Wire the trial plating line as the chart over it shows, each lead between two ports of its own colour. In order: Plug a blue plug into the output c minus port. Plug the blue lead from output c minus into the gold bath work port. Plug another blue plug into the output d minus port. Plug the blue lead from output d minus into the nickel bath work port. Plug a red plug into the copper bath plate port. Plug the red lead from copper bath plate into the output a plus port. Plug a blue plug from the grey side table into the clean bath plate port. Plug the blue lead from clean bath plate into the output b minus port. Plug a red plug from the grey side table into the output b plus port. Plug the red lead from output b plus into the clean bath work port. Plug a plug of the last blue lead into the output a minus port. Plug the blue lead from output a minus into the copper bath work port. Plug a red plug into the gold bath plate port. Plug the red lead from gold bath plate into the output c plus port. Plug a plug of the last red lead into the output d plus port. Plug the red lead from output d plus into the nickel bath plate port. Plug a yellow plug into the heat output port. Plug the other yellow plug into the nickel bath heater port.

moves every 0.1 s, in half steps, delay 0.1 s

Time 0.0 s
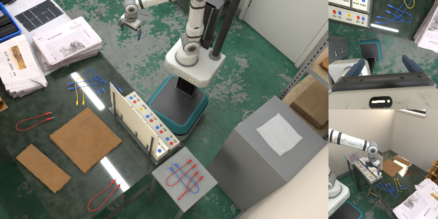C560 R483871584500600500416500555110e573791596

hold
R499512496500502500500
R495530489501504499492
R491552479506516494500
R487570471512532492491
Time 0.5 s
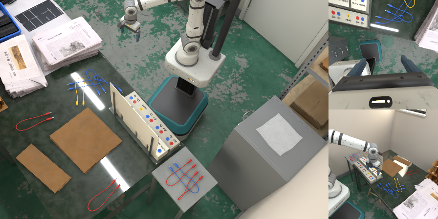C560 R482877582502600501419500559102e569792595

R485578470514544489500
R487580469513548485492
R487578469512550483500
R487578469512552481491
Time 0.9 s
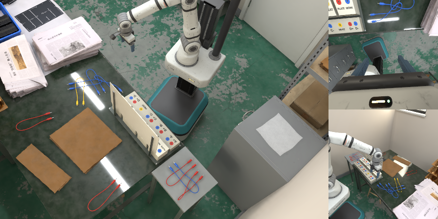C560 R479893576513599509442500582085e553795590

R487576469510552482500
R487576469509552480492
R487576469506552480500
R487578469503552477491
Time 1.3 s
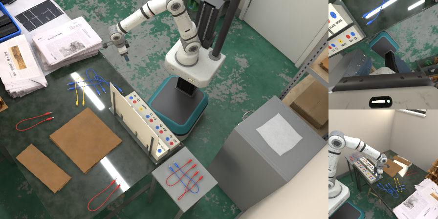C560 R477909569531595508476500597069e535803585

R487578469501552477500
R487576469499552479492
R487576469498552480500
R487576469496552479491
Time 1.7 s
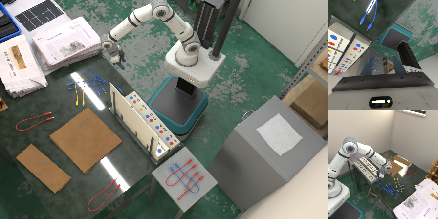C560 R474925563546589494513500599052e518814582

R487576469493552479500
R487576469492552480492
R488576467491552481500
R485578467488554481493
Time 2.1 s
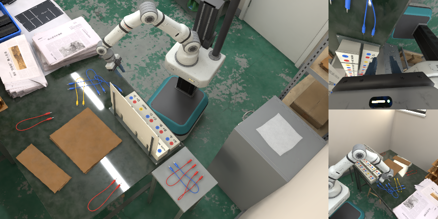C560 R472941556552580472548499588035e504826584

R485580470485550484500
R487584471486546488500
R492576477489532491500
R496562487494518494500
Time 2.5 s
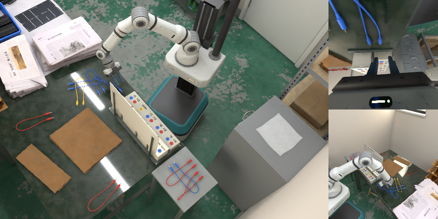C560 R469958550548572449573500568028e495839586

R496538496
hold
hold
hold
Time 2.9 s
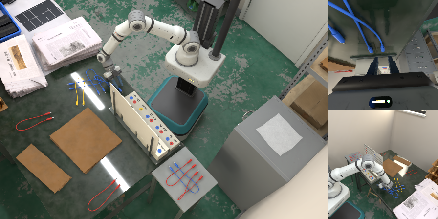C560 R469963550547571447575499566028e492843586

R500500500
R500504500500500500495
R501516499499500501500
R501528499
R501536499
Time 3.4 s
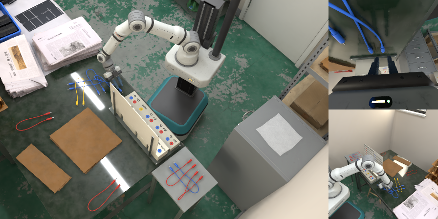C560 R469965549547571447575500566023e491845586

R501534499499498499500
R501524499
R500516500500500500500
R499508501
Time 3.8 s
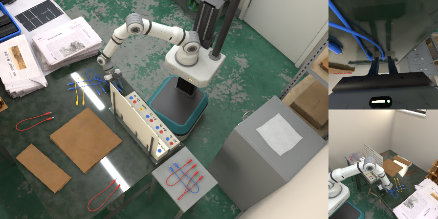C560 R469971549548570447574500567023e489850586

hold
R500500500
R500498500500500500477
hold
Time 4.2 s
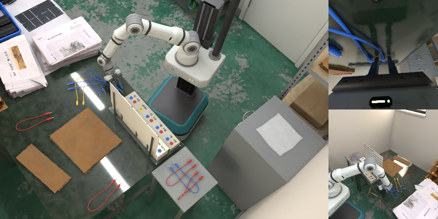C560 R469971549547570447574500567023e489850586

R500500500
hold
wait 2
R500498500
R501492499
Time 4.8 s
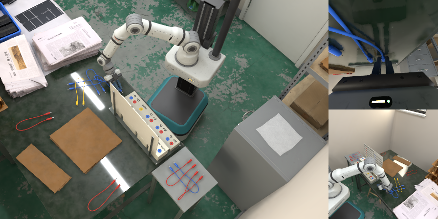C560 R469971549547570447574500567011e489850586

R501482499
R501472501
R501464501
R501466501
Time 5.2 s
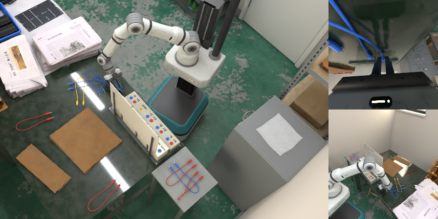C560 R469967549547570447575500567011e491846586

R500472500
hold
R500494500
hold
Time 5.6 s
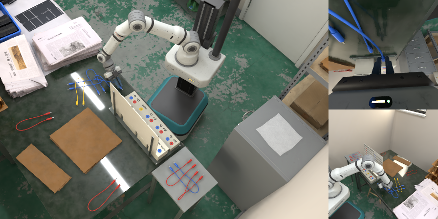C560 R469963549547570447574500567011e492843586

hold
R500480494504498504500
R499460487510496510500
R500448483522492520500
R500448483533488532500
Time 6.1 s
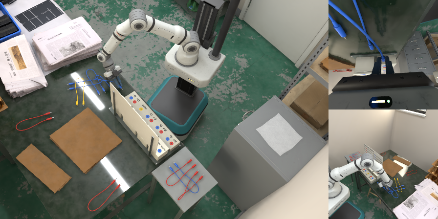C560 R469958548545575451573501568011e498835583

R499448484539482538500
R499446484540480542500
R499448484538480543500
R499446484537478545500
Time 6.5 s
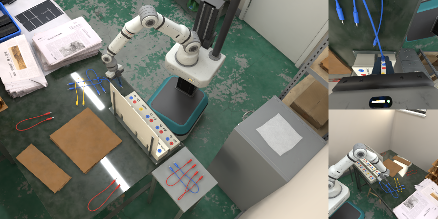C560 R469947544525594478564501577011e514819574

R499446484534478545500
R499446484533478546500
R498448486530480549500
R498446486528478550500
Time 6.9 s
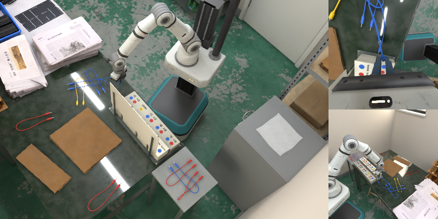C560 R469936541495600503551500586011e530808569

R496446484527478552500
R498446483527478552500
R496446482524480554500
R495446477520478553500
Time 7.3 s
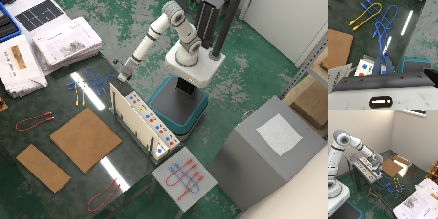C560 R468925538458589517537500593011e543803566

R497444456513470546500
R498454433509462536500
R498504416504456521500
R497562412503452509500
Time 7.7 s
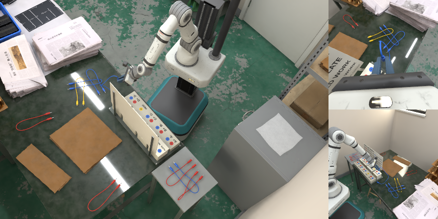C560 R468915527431571511515500599011e549802563

R495598422501452501500
R497604442499460499500
R499588470499476499500
R499566490499490499500
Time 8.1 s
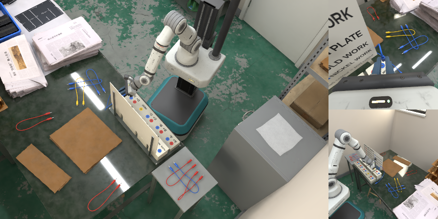C560 R468934513430570490486500599011e539812551

R500536500
hold
hold
hold
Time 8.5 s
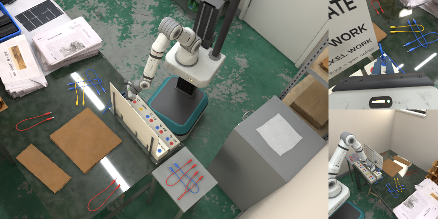C560 R468941513430571488484500599011e536815549

hold
hold
R491498508
R481496518
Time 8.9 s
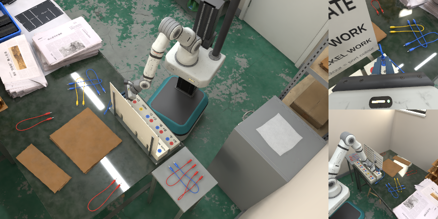C560 R468941513430571488484500599011e536815549

R467492529
R459490536
R454486538
R449480540
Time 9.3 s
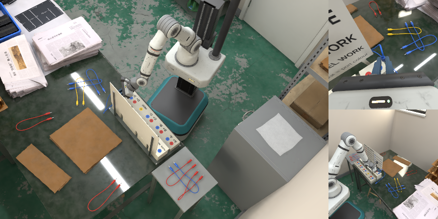C560 R461939519430571488484500599011e532814555

R445472544
R441466551
R450456558500502500500
R463450560501506501500
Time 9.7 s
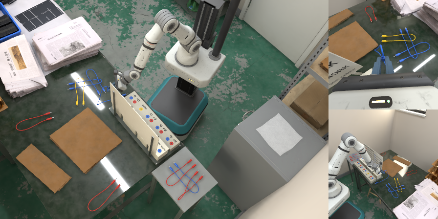C560 R449933528430571488484500599011e530811564

R470452556501514501500
R468456547500520500500
R466454540500526500500
R473448539500530500500
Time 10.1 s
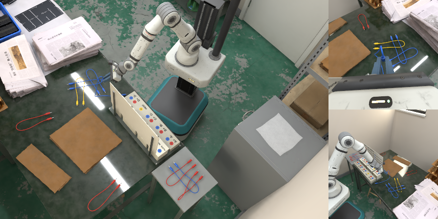C560 R442924539429571496494500600011e533807570

R495440535501534501500
R515434530500538500500
R526440522500544500500
R525448515500552500500
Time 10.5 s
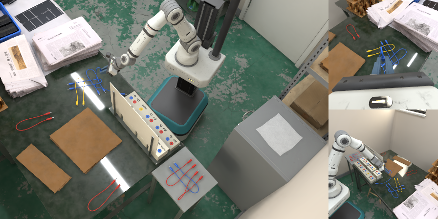C560 R442911546430570513519500598011e540803572

R520454509500558500500
R518452510500562500500
R517448512500562500500
R517446512500562500500
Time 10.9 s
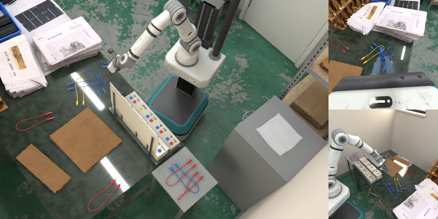C560 R446901548441570539556501583011e541803568

R511446512500562500500
R508446512500558500500
R505448511501552499500
R505450511503544500500
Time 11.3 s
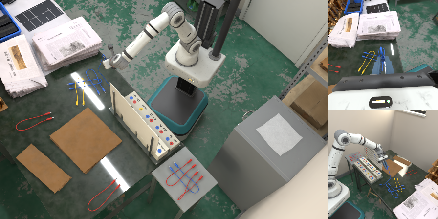C560 R448890550462571559585501553011e537807565

R504458510501536501500
R501466507501532501500
R500472508500530500500
R498474507500528500500
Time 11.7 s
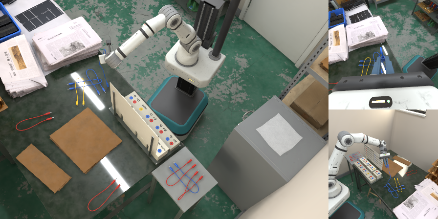C560 R449882552479570568596500530011e533809563

R500474508500520500500
R501478507500512500500
R501486504500506500500
hold
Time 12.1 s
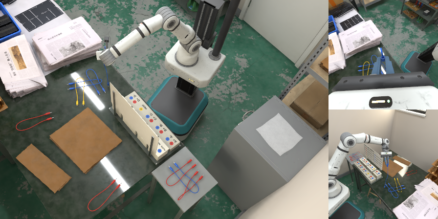C560 R449877553488571570599500517011e531811563

hold
hold
hold
hold
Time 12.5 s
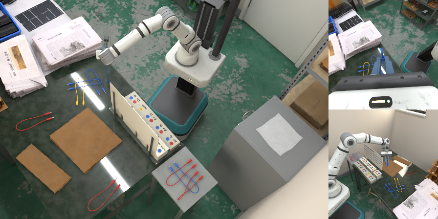C560 R449877553488571570599500517011e530811563

hold
hold
hold
hold
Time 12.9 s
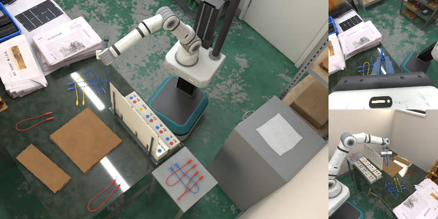C560 R449877553488571570599500517011e530811563

hold
hold
hold
hold
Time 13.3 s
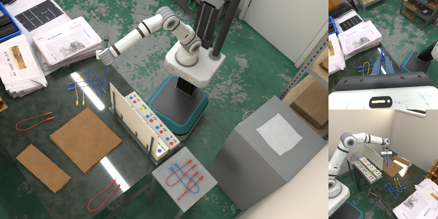C560 R449877553488571570599500517011e531811563

hold
hold
hold
hold
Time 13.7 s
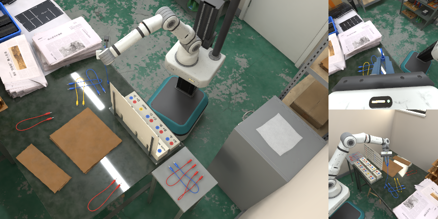C560 R449877553488571570599500517011e531811563

hold
hold
hold
hold
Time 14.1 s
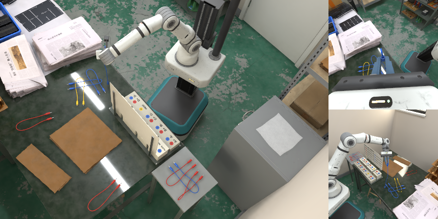C560 R449877553488571570599500517011e530811563

hold
R517502486
R535506470500496500500
R558512448500486500500
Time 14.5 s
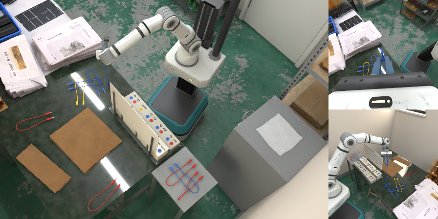C560 R451877552488571570599500517011e532810562

R575518434500476500500
R587526426500466500500
R591530425500460500500
R591534425499456499500
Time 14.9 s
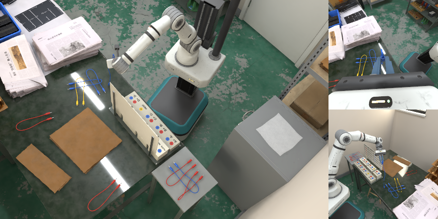C560 R466882538474570566594501535011e545805560

R590540426500454497500
R587550429500454497500
R583560430499454499500
R580566433499454499500
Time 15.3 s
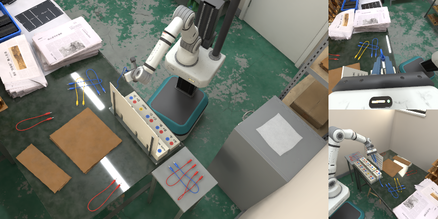C560 R485891523455570555577500564011e556802558

R578572437500452500500
R572582440500452500500
R567590442499452499500
R558598445499452499500
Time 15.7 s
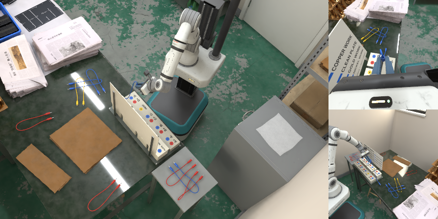C560 R501906511439570537552500586011e563803552

R554604446499450499500
R552606448499450499500
R549606450500450497500
R539608460499458499500
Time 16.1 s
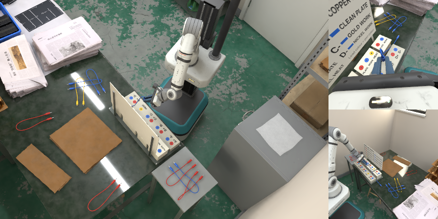C560 R512928500430570514519500598011e566810540

R525604471499470499500
R510586485499484499500
R503560494
R500530500500498500500
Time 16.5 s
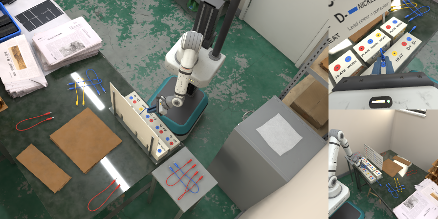C560 R517947495429571501501499600011e565820528

R500510500
hold
hold
R501504499
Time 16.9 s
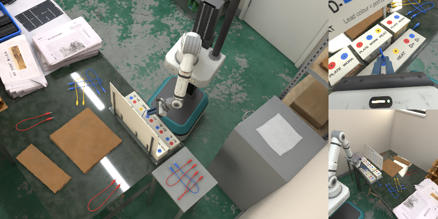C560 R517950495429571501500499600011e565821527

R503508497
R504514499
R504516499
R501514499
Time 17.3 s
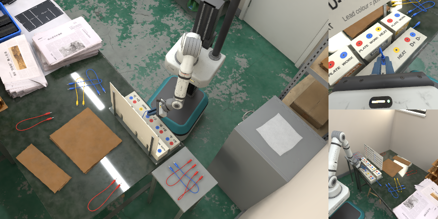C560 R517952494429571501500499600011e565823525

R500510500
R499508501
R500510500
R500512500
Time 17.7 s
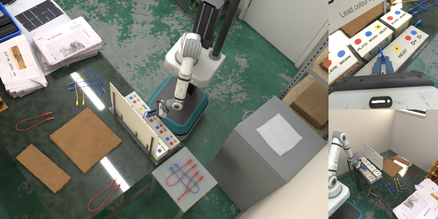C560 R517954494429571501501499600011e565824524

R500512500
R500514500
R500516500
R500520500
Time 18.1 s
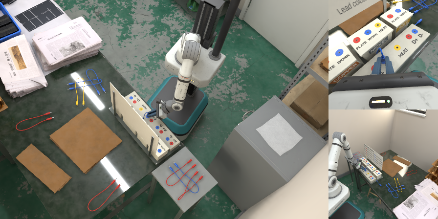C560 R517956494429570501501499600011e565826522

R500522500
R500520500
hold
R500506500
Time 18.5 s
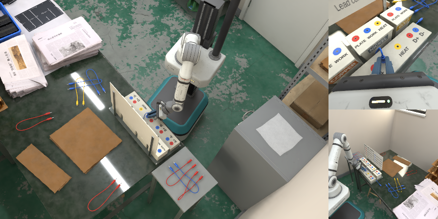C560 R517958494428570501500500600011e565828521

R500500500
R500498500
R500496500
hold
hold
